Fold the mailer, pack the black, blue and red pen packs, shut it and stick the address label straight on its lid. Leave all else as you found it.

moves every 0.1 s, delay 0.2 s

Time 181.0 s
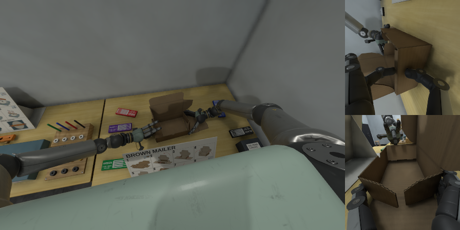C558 R523680348407524474473500596126t500414638i523584640m500580642r477580642e594599311 L469675327581542541459590489017t500514627i523403634m500479630r477403634e371591259 E488558

R498501496500500500500t500499500i500500499m500499500r500499500
Rt500499500i500500499m500499500r500499500
Rt500495497i500504497m500503498r500503498
R499500497t500491494i500511494m500511493r500511493
Rt500491494i500513492m500514491r500514491
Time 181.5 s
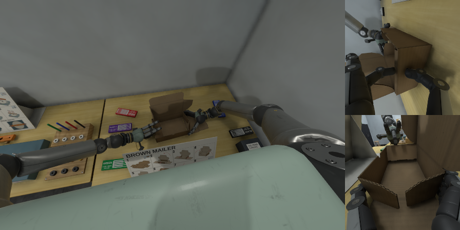C558 R523681347406524475474500596126t500413637i523584640m500583640r477583641e595599310 L469675327581542541459590489017t500514627i523404635m500479630r477405636e371591259 E488558

Rt500494495i500511492m500512491
Ri500507495m500504497r500504497
Rm500501500
R505499501500500499500t500497498i500507495m500503499r500502499
R515497504501500497500m500502499
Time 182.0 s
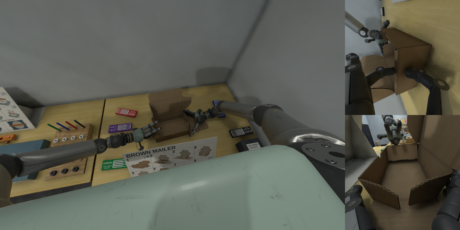C558 R522681347407524474473500596126t500405631i523597632m500594633r477595633e595599310 L469675327581542541459590489017t500514627i523404635m500479631r477405636e371591259 E488558

R524495505502500493500t500496497i500503498m500503498r500504498
R527493502503500490500t500496496m500503497r500504497
R528491495504500485500t500497497i500499500m500503498r500502498
R529487484506499480500t500497497i500501499m500503498r500503498
R526483478508497478500t500502501i500497501m500499500r500499500
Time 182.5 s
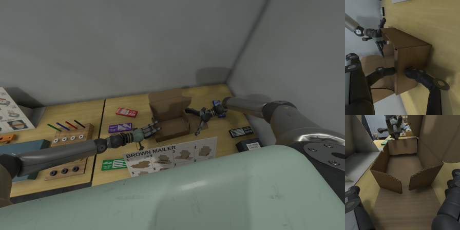C558 R533679348410536475474500596126t500401628i523601630m500598631r477599631e601594310 L469675327581542540459590489017t500514627i523404635m500479631r477405636e371591259 E488558

R514478482508492481500t500504503i500500501m500497502r500498501
R505475489507487483500t500501500i500499500m500499500r500499500
R500475494507485485500t500503503i500496502m500498501r500498501
R497478496507484488500t500503503m500494503r500494503
R494480497508483489500i500494503m500494503r500495503
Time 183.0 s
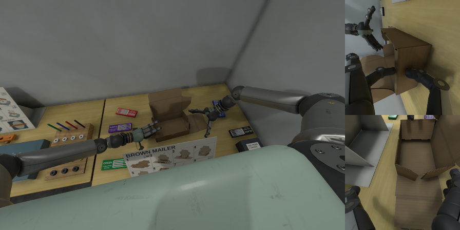C558 R542669340433569473461498592126t500402628i523597632m500597632r477596633e619576304 L469675327581542541459590489017t500514627i523404635m500479631r477405636e371591259 E488558

R492482498509481490500t500505505i500495504m500495504r500495504
R489485500511478492500t500508506i500495504m500495504r500495504
R487489501513476493500t500506505i500495504m500495504r500495504
R486492501514475494500t500506504i500494504m500494504r500494504e480489521
R485494501514475496500t500507505i500494504m500494504r500494504
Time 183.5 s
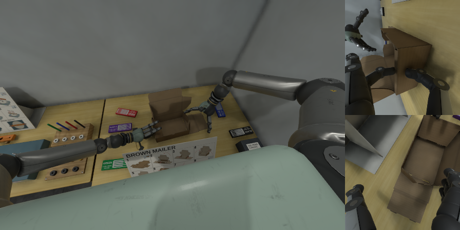C558 R539660339456583467434494575126t500407633i523590636m500590637r477589637e614569311 L469675327581542541459590489017t500514627i523404635m500479631r477405636e371591259 E488558

R485495502513476497500t500505504i500494504m500495504r500494504
R485497502513476497500t500506504i500495503m500495503r500495503
R486497502514475497500t500506503i500495503m500494503r500495503
R485497501514475498500t500507504i500495503m500494504r500495503
R485497501514476498500t500504503i500495503r500495503
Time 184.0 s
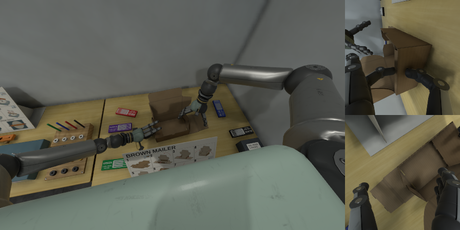C558 R532657340477594475407486534126t500415639i523582642m500582642r477581643e605564321 L469674327581542541459590489018t500514627i523404635m500479631r477405636e371591259 E488558

R485497501514476497500t500505503i500495502m500495502r500495502
R486498501514475497500i500495502m500494501r500494501
R488498501512479498500t500505502i500496501m500495501r500496501e484493509
R494499501506489499500i500497501
Rt500503500
